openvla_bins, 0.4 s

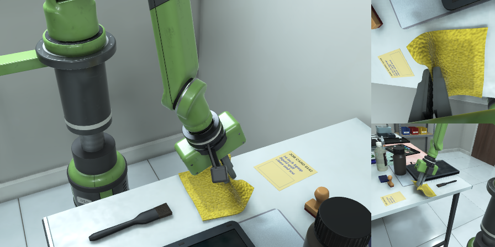R 83 104 762, 36 63 69, -84 55 -6, 4. Camera 572, 1 -80 -60

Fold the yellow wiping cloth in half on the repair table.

114 133 123 145 152 96 0
